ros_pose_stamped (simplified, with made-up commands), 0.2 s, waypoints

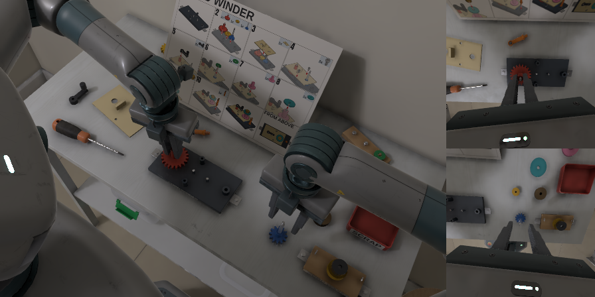R 412 -162 102, 0 0 -100, -9 -100 0, 44. L 429 135 78, 9 1 -100, 17 -99 0, 14. Base. Camera 79 -204 850, 46 27 -85, 54 -84 3
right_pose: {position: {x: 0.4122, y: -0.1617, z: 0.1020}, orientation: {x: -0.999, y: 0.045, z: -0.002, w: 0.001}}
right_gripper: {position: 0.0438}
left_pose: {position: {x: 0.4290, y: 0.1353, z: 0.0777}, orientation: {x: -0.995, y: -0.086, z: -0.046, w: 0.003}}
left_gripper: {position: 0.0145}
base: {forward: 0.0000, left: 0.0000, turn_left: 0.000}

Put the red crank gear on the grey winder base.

right_pose: {position: {x: 0.4122, y: -0.1616, z: 0.1020}, orientation: {x: -0.999, y: 0.045, z: -0.002, w: 0.000}}
left_pose: {position: {x: 0.4299, y: 0.1343, z: 0.0690}, orientation: {x: -0.995, y: -0.086, z: -0.046, w: 0.003}}
left_gripper: {position: 0.0001}
base: {forward: 0.0000, left: -0.0001, turn_left: 0.000}
